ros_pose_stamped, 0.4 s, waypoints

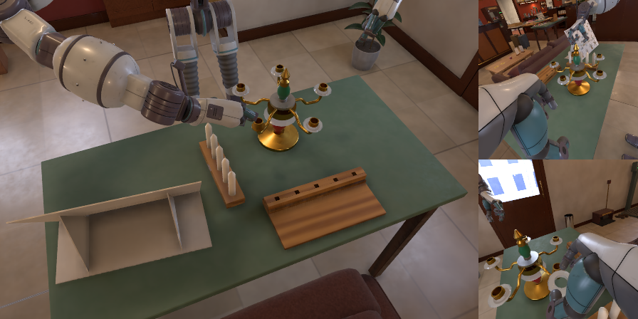R 581 -71 224, -50 41 -76, 61 80 2, 29, tips 24 24 137, 24 92 139, 8 56 79. L 388 447 262, -22 -26 -94, -78 63 0, 40, tips 22 -16 146, 22 -99 147, 8 -54 93. Base. Camera 1267 -291 941, -58 20 -79, 32 95 0
right_pose: {position: {x: 0.5807, y: -0.0712, z: 0.2238}, orientation: {x: -0.296, y: -0.891, z: -0.120, w: 0.323}}
right_gripper: {position: 0.0289}
right_thumb: {thumb_x: 0.0239, thumb_y: 0.0245, thumb_z: 0.1371}
right_index: {index_x: 0.0244, index_y: 0.0916, index_z: 0.1388}
right_middle: {middle_x: 0.0085, middle_y: 0.0561, middle_z: 0.0790}
left_pose: {position: {x: 0.3876, y: 0.4472, z: 0.2622}, orientation: {x: 0.423, y: -0.890, z: 0.074, w: 0.157}}
left_gripper: {position: 0.0401}
left_thumb: {thumb_x: 0.0216, thumb_y: -0.0164, thumb_z: 0.1456}
left_index: {index_x: 0.0218, index_y: -0.0994, index_z: 0.1470}
left_middle: {middle_x: 0.0084, middle_y: -0.0542, middle_z: 0.0927}
base: {forward: 0.0000, left: 0.0000, turn_left: 0.000}

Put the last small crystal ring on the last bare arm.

right_pose: {position: {x: 0.5931, y: -0.0032, z: 0.2220}, orientation: {x: -0.279, y: -0.896, z: -0.115, w: 0.325}}
right_gripper: {position: 0.0133}
right_thumb: {thumb_x: 0.0243, thumb_y: 0.0331, thumb_z: 0.1350}
right_index: {index_x: 0.0256, index_y: 0.0830, index_z: 0.1361}
right_middle: {middle_x: 0.0085, middle_y: 0.0561, middle_z: 0.0789}
left_pose: {position: {x: 0.3870, y: 0.4473, z: 0.2616}, orientation: {x: 0.423, y: -0.889, z: 0.077, w: 0.159}}
left_gripper: {position: 0.0403}
left_thumb: {thumb_x: 0.0219, thumb_y: -0.0173, thumb_z: 0.1462}
left_index: {index_x: 0.0222, index_y: -0.0998, index_z: 0.1478}
left_middle: {middle_x: 0.0084, middle_y: -0.0542, middle_z: 0.0928}
